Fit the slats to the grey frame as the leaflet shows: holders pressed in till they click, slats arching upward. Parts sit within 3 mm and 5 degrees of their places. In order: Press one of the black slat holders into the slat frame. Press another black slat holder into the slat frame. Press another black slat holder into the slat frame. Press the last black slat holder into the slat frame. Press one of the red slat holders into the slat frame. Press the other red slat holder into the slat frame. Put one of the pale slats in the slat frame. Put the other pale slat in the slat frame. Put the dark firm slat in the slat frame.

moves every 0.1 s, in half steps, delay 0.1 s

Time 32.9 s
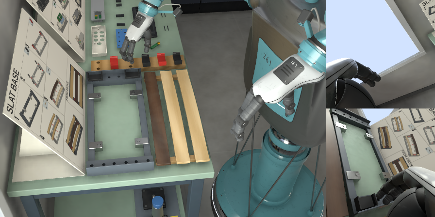C547 R485720519500600501440501420055t515512624i521582625m504582625e533664602 L548642376500600500589500546096t515512623i521394624m504394625e610646358

R515500529500434500500
R516500529500434500500
R516500529499436498500
R515500525499440498500
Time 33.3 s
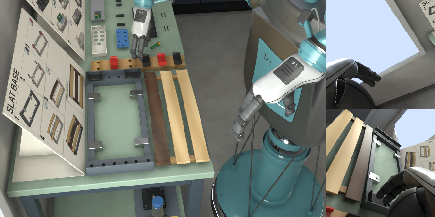C547 R488720525499600501483500402055t515512624i521582625m504582625e535663603 L547642376500600500589500546096t515512623i521394624m504394625e610646358

R511500518500454500500
R508500512500472500500
R504500507500486500500
hold
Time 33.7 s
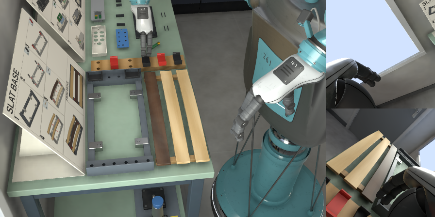C547 R490720529500600500511500401055t515512624i521582625m504582625e533663603 L547642376500600500589500546096t515512623i521394624m504394625e610646358

hold
hold
R499508498
R499516498
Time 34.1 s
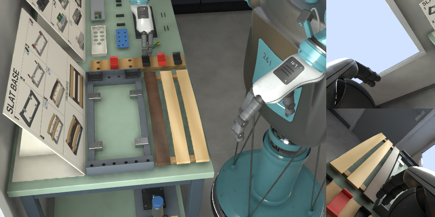C547 R490721529500600500512500401055t515512624i521582625m504582625e533664603 L548642376500600500589500546096t515512623i521394624m504394625e610646358

R498528499502498499500
R499536498
R500542500
R500540500
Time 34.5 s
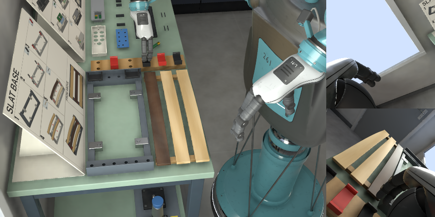C547 R490728528500600501513501401055t515512624i521582625m504582625e532665602 L547642376500600500589500546096t515512623i521394624m504394625e610646358

R500532500
R500520500
hold
R500502500
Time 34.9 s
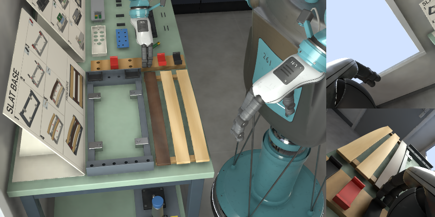C547 R490732528500600501513501401055t515512624i521582625m504582625e531666601 L547642376500600500589500546096t515512623i521394624m504394625e610646358

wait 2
Rt500506500i500494500m500495500
Rt500512500i500489500m500489500
Rt500512500i500488500m500488500
Rt500503500i500499500m501500500
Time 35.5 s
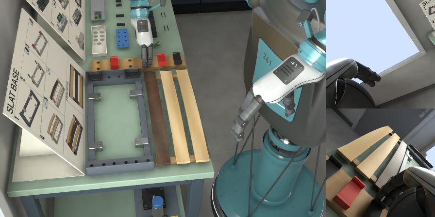C547 R490732528500600501513501401044t515517624i521576626m504576626e531666601 L548642376500600500589500546096t515512623i521394624m504394625e610646358

Rt502518496i499490497m501497498
Rt503534490i499480495m501492497
Rt504541486i499474493m500487496
Rt504538486i499474492
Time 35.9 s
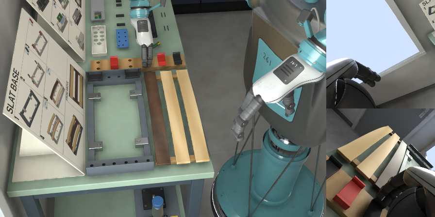C547 R490732528500600501513501401042t515520624i521576625m504577625e531666601 L547642376500600500589500546096t515512623i521394624m504394625e610646358

R500496500t504540485i499470491m500483495
R500488500
R500472500t504540485
R500458500
